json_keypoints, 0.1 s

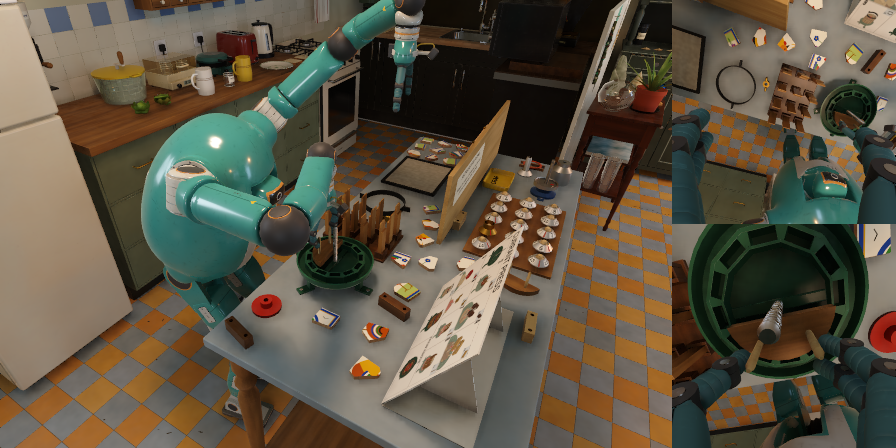R 339 -74 134, 1 0 -100, -40 -92 -1, 58, tips 0 -39 146, 12 38 147, -12 35 146. L 486 168 454, 0 0 -100, 0 -100 0, 126, tips 0 75 145, 12 -74 147, -12 -74 147. Base. Camera 611 -955 803, -21 80 -57, 96 27 1
{"right": {"points": [337.7, -74.5, 253.9, 354.7, -38.6, 134.2, 323.3, -110.2, 133.7], "thumb": [0.0, -38.8, 145.7], "index": [11.5, 38.5, 147.0], "middle": [-11.5, 34.6, 146.2]}, "left": {"points": [485.5, 167.8, 574.0, 485.7, 94.7, 454.0, 485.6, 240.8, 454.0], "thumb": [0.0, 75.1, 145.4], "index": [11.5, -74.1, 146.5], "middle": [-11.5, -74.1, 146.5]}, "base": [0.0, 0.0, 0.000]}

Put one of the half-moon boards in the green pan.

{"right": {"points": [339.3, -74.4, 245.6, 355.5, -40.5, 125.8, 325.9, -108.1, 125.4], "thumb": [0.0, -36.0, 145.5], "index": [11.5, 34.6, 146.7], "middle": [-11.5, 34.9, 146.3]}, "left": {"points": [485.3, 167.9, 574.1, 485.5, 94.8, 454.1, 485.5, 240.9, 454.1]}}
